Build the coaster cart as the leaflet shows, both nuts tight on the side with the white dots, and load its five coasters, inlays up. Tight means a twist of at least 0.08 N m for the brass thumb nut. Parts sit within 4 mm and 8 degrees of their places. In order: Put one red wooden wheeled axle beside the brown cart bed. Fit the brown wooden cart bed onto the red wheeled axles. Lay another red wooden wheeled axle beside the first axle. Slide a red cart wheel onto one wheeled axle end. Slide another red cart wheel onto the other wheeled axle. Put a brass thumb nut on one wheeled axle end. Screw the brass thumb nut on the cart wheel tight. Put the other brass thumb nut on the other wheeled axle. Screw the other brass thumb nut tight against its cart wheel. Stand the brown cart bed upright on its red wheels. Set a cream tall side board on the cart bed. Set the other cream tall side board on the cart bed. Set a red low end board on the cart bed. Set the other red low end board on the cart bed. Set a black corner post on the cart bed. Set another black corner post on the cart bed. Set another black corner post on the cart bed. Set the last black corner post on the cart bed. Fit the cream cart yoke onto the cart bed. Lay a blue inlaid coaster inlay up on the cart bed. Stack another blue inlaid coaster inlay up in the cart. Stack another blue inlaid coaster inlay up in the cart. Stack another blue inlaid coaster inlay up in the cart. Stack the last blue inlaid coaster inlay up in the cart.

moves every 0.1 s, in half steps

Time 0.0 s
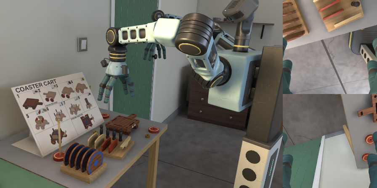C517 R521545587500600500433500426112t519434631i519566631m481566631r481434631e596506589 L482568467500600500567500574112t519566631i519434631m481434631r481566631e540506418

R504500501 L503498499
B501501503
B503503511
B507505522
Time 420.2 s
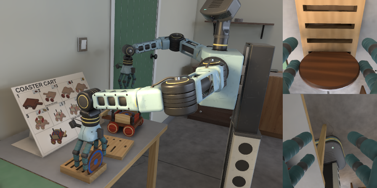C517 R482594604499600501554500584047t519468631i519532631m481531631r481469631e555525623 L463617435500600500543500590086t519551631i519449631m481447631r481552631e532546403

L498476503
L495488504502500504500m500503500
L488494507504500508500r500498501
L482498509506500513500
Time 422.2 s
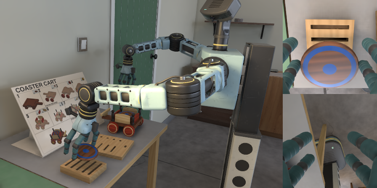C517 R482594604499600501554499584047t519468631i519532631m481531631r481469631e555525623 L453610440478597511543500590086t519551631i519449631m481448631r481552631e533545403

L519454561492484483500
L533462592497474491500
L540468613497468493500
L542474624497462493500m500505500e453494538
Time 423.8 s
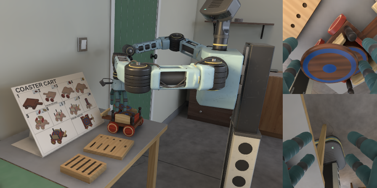C517 R482594604499600501554500584047t519468631i519532631m481531631r481469631e555524623 L479596520499600499462501592086t519551631i519449631m481448631r481552631e502545447

L528514577504476498500m500505501
L517512543503486499500
L509506518
hold
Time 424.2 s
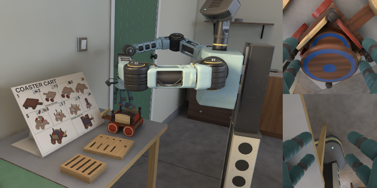C517 R482594605499600501554500584047t519468631i519532631m481531631r481469631e555524623 L482598530500600499452501588086t519551631i519449631m481448631r481552631e501546456

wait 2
Lr500495501
hold
L502498497m500506500
L501498496
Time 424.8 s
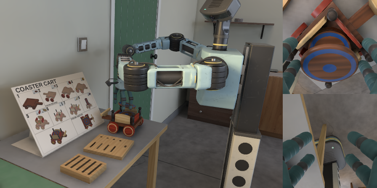C517 R482594605499600501554500584047t519468631i519532631m481531631r481469631e555524623 L482598531500600500452500588086t519551631i519449631m481448631r481552631e501546456

hold
hold
hold
L503508499
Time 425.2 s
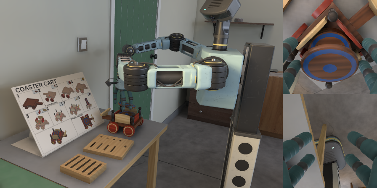C517 R482594604499600501554500584047t519468631i519532631m481531631r481469631e555524623 L482598530500600500452500588086t519551631i519449631m481449631r481552631e501546456

L503518499500502500500
L504528501m500505501
L503530499r500494500
L503528499
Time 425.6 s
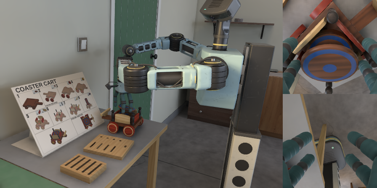C517 R482594605499600501554500584047t519468631i519532631m481531631r481469631e555524623 L482603530500600500452500588086t519551631i519449631m481448631r481552631e501548456

L503522499
L503518499
L502516497
L502512497
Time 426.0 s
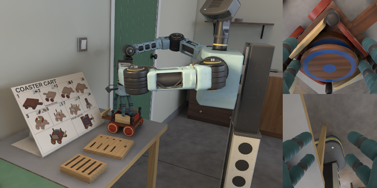C517 R482594605499600501554500584047t519468631i519532631m481531631r481469631e555524623 L482607530500600500452500588086t519551631i519449631m481448631r481551631e501549456

hold
Lm500506501r500495501
hold
hold
Lt500504500i500496500m500502501r500499501
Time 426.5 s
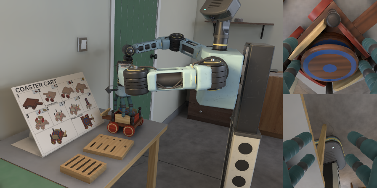C517 R482594605499600501554500584047t519468631i519532631m481531631r481469631e555524623 L482607530500600500452500588086t519551631i519449631m481448631r481552631e501550456

Lm500501501
Lm500501501r500499501
Lm500500501r500499501
Lr500500501
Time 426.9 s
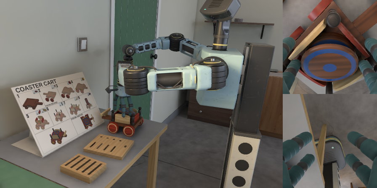C517 R482594604499600501554500584047t519468631i519532631m481531631r481469631e555524623 L482607530500600500452500588093t519555631i519445631m481447632r481553632e501550456

Lm500499500
hold
Lm500498499r500502499
hold
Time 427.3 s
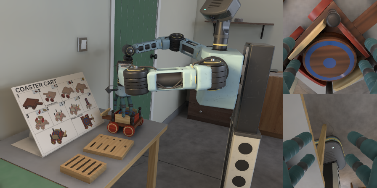C517 R482594604499600501554500584047t519468631i519532631m481531631r481469631e555524623 L482607530500600500452500588093t519555631i519445631m481446632r481554632e501550456

hold
L504496501
L506492502
L506470502
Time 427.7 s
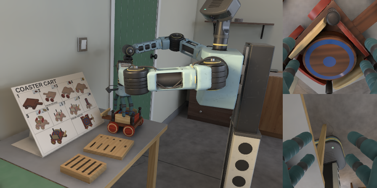C517 R482594604499600501554500584047t519468631i519532631m481531631r481469631e555524623 L483606531500600500452500588093t519555631i519445631m481445631r481555631e501550456

L503446499
L498418499
L496400499
L491384499
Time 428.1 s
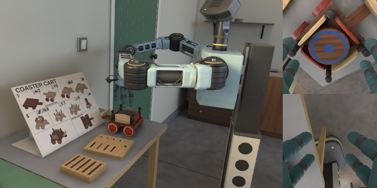C517 R482594604499600501554500584047t519468631i519532631m481531631r481469631e555524623 L482595531500600500452500588094t519555631i519445631m481445631r481555631e501545456

L489376498
L487374498500498500500
L487380498e504434522
L487402498e508434517
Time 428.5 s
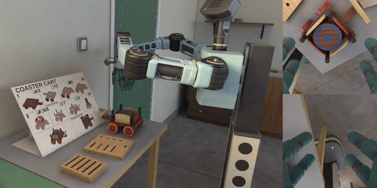C517 R482594604499600501554500584047t519468631i519532631m481531631r481469631e555524623 L480574531500600500452500588094t519555631i519445631m481445631r481555631e501535459

L488428499e508446517
L494460498
hold
hold
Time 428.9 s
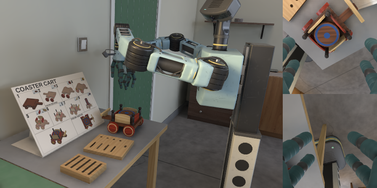C517 R482594605499600501554500584047t519468631i519532631m481531631r481469631e555525623 L478564531500600500452500588094t519555631i519445631m481445631r481555631e502528460

hold
hold
hold
hold
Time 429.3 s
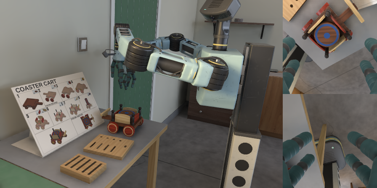C517 R482594604499600501554500584047t519468631i519532631m481531631r481469631e555525623 L478564531500600500452500588094t519555631i519445631m481445631r481555631e502528460

hold
hold
hold
hold
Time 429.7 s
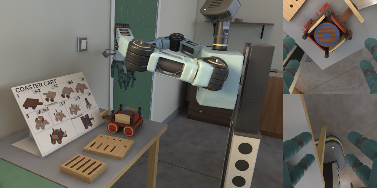C517 R482594605499600501554500584047t519468631i519532631m481531631r481469631e555525623 L478564531500600500452500588094t519555631i519445631m481445631r481555631e502528460

done
